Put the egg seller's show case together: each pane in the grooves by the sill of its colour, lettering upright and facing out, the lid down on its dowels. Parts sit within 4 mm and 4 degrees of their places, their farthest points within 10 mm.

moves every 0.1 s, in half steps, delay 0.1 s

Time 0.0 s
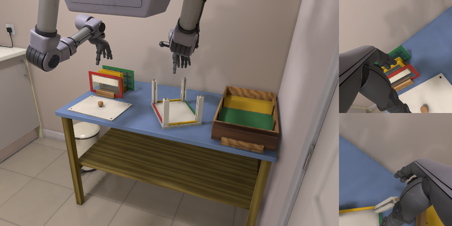C527 R518616601500600500533500595096t515488623i526605624m505606625r484606622l460602603e516557496 L420602585500600500467500405096t515512623i526395624m505394625r484394622l460398603e389571486

hold
R508500494500502500500 L500506508500502500500t500497501i500503501m500504500r500504500l501503501
R523498483498506500500 L501514522500506500500t500493501i499507501m500507500r501507500l501505503
R544496468498512500500 L502526542500510500500t500490501i499510501m500510500r501510500l502507503
R563492453498516498500 L501536562500516500500t500489500i499510500m500511500r501510500l501506503
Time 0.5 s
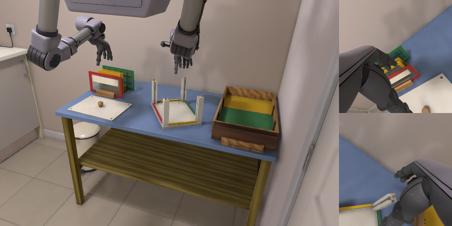C527 R523615597500600499537501593096t515488623i526605624m505606625r484606622l460602603e517559493 L420605590500600500463500407089t515505624i525402626m505400625r485401622l461403606e390571491

R569488440496520498500 L502542570500518500500t500489500i499510500m500511500r501511500l501505502
R568484430496522498500 L500544574502518500500t500489500i499510500m500511500r501511500l501505502
R564482425498520496500 L503538562502516500500t500489500i499511500m500511500r501511500l502507502
R558480423498520494500 L500526542502510500500t500489500i499510500m500511500r501511500l502509502
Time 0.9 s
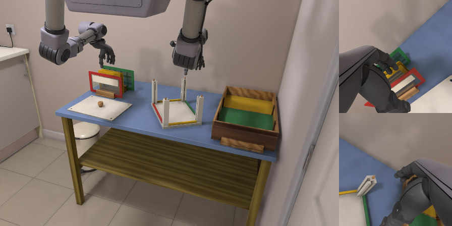C527 R538612583502600498551501586096t515488623i526605624m505606625r484606622l460602603e520567480 L420614605500600500451500413062t515492624i524415626m505414625r486414622l463410608e395569505

R554476419498520494500 L501514524502506500500t500489500i499510500m500511500r501511500l502510501
R551474415498520494500 Lt500490500i499511500m500511500r501511500l502511500
R547474414498520492500 L500502500t500491500i499511500m500511500r501511500l502511500
R547472412498522492500 Lt500491500i499511500m500512500r501511500l502510500
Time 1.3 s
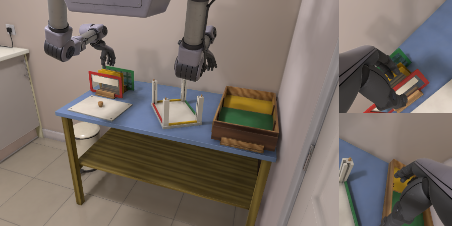C527 R549606565506600497563498578096t515488623i526605624m505606625r484606622l460602603e521573466 L420616608500600500449500414036t515480624i523428626m505428625r487428622l466424609e396568508

R545474414498522492500 Lt500491500i499506500m500505500r500505500l502510500
R545474414499520490500 Lt500497500i500505500m500505500r500505500l501504500
R547476412499520490500 Lt500496500l501505500
R549474412499520490500 Lt500498499i500503499m500501499l501504500
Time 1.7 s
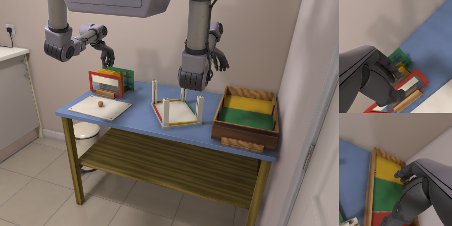C527 R559601546512599496574494567096t515488623i526605624m505606625r484606622l460602603e526575452 L420616608500600500449500414022t515473624i522435626m505436625r488435622l468432609e396568507

R546474418498518492500 Lt501490498i499506498m500503499
R542476422496516492500 Lt500498500i500501500m500501500
R538480434496512492500 Lt500497499i500502500m500501500
R527486453498508494500 Lt500493498i500503499m500503499
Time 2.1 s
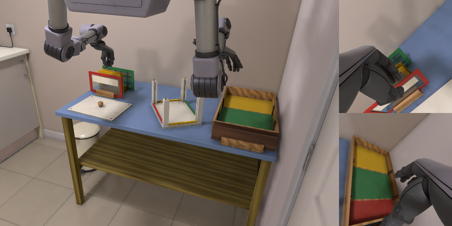C527 R569595529518598493581489558096t515488623i526605624m505606625r484606622l460602603e536575439 L420616608500600500449500414015t516468624i522438625m505437625r488436622l468436609e396568507

R515492473498506498500 Lt499502501i500498500m500499500
hold
Lm500498501
R500500500
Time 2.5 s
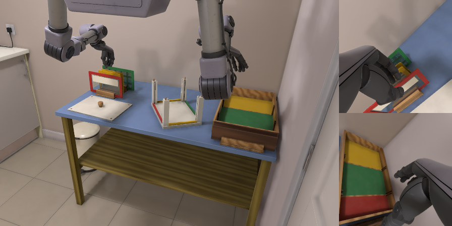C527 R571594526518598492582489556096t515488623i526605624m505606625r484606622l460602603e539574437 L420616608500600500449500414017t515469624i522437625m505437625r488436622l468436609e396568507

hold
B505502500
B516506500
B531512500
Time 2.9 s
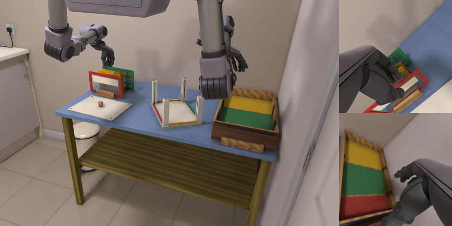C527 R571594528518598492582489556096t515488623i526605624m505606625r484606622l460602603e539574439 L420617610500600500449500414018t515469625i522437625m505437625r488436622l468436609e396568510

B543517500
B549520500
B549519500
B541516500
